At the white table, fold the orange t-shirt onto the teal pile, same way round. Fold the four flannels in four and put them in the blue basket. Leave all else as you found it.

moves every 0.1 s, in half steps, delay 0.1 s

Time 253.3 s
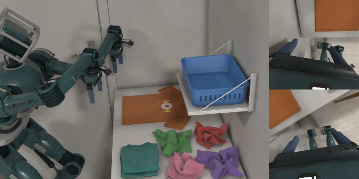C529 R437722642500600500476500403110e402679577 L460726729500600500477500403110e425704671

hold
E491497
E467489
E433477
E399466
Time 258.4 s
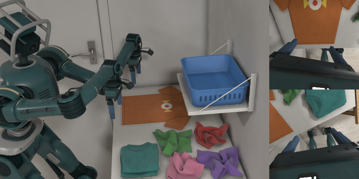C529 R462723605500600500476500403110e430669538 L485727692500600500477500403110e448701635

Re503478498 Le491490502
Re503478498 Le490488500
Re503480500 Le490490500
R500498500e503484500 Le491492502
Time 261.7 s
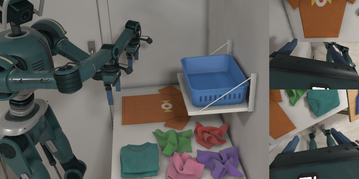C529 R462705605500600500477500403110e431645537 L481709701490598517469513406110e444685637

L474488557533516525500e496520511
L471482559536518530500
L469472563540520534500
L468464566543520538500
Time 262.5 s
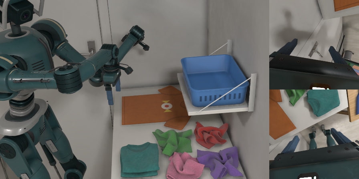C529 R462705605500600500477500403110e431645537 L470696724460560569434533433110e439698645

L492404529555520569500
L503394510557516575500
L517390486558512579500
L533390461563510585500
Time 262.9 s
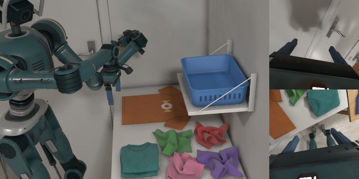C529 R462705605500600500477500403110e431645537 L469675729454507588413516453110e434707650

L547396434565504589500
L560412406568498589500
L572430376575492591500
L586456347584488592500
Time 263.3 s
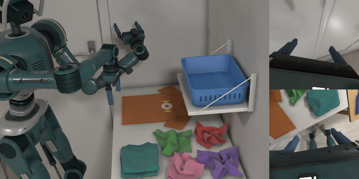C529 R462705605500600500477500403110e431645537 L479655713473442577414480454110e425716657

L595486337588492591500
L590510362575502581500
L573520409552510568500
L555518454531518558500
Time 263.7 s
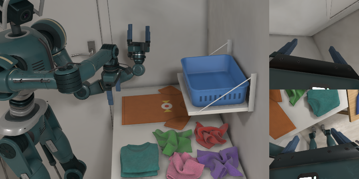C529 R462705605500600500477500403110e431645537 L498653684519408533434463435110e413724665

L547520475520522553500
L539524482513522551500
L533532481510522551500e457514516
L525538477510520551500
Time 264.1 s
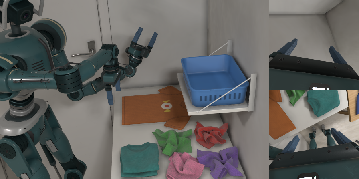C529 R462705605500600500477500403110e431645537 L508658678560421514443446439110e404728670

L519546479508518552500
L512552483503520552500
L507552489489528550500
L504542502461538547500
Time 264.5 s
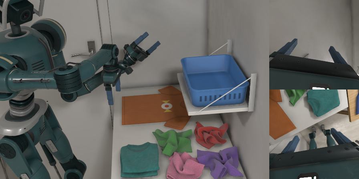C529 R462705605500600500477500403110e431645537 L511667674583444503455430444110e396730674

L506524513427548540500e499500511
L507500518404554530500e515498509
L505482516394556521500e526496507
L502472509394554518500e530496502
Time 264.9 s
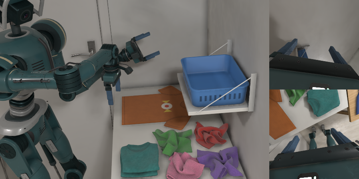C529 R462705605500600500477500403110e431645537 L512670677594466493466406504110e398730675

L499470498401556520500e531494501
L496480483419556526500e534492504
L499506467451550534500e532492511
L503540459493536539500e525494516
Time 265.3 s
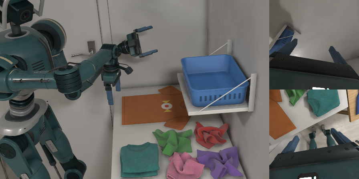C529 R462705605500600500477500403110e431645537 L511666675593472475497428569110e404728676

L506566462524524540500e522492518
L505584471540518540500e519494518
L502594480545514541500e518494516
L498604484548512541500e514494512
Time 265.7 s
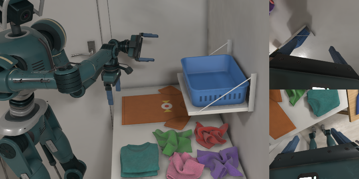C529 R462705605500600500477500403110e431645537 L513682668590510457533421551110e408727680

L494612487549512543500e512496506
L490620485548512544500e513496497
L485624484547512547500e513496490
L479620483546512545500e510496484
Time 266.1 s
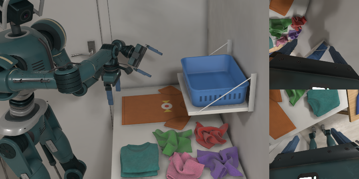C529 R462705605500600500477500403110e431645537 L511703665579546460557422524110e411726679

L473608486544512542500e509498483
L472594487540512537500e506498482
L470578488536512533500e506498482
L470566491531512529500e505498483
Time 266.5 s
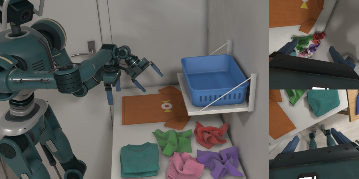C529 R462705605500600500477500403110e431645537 L505727661556579474580441493110e412726676

L469554494527510527500e504498486
L472544497523508523500e504498486
L476536496521508519500e503498488
L480528498517508515500e503500490
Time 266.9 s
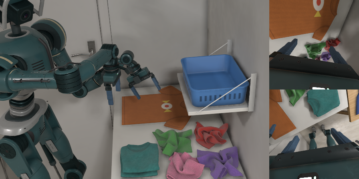C529 R462705605500600500477500403110e431645537 L500736660542590485588456480110e413725673

L484518500513506513500e502498493
L487514500510502510500e502500496
L493508501507502505500e502500496
L497504500e500500497
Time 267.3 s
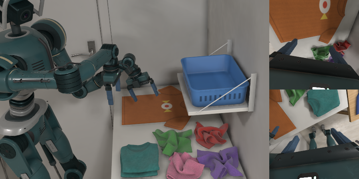C529 R462705605500600500477500403110e431645537 L497740660534594492590465474110e413725672

hold
hold
hold
R500506497500508500460
R499510493500516500460
